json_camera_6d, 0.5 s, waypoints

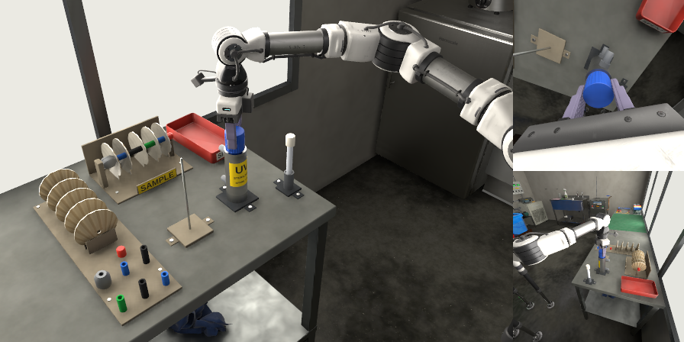R -51 -79 1114, 2 80 60, 19 -59 78, 45. Base. Camera 1572, -1 -80 -60
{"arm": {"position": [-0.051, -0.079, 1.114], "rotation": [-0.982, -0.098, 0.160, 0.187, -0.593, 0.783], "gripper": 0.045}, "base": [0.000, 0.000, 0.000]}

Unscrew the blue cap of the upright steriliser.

{"arm": {"position": [-0.052, -0.080, 1.114], "rotation": [-0.623, 0.467, -0.628, -0.782, -0.368, 0.502], "gripper": 0.035}, "base": [0.000, 0.000, 0.000]}
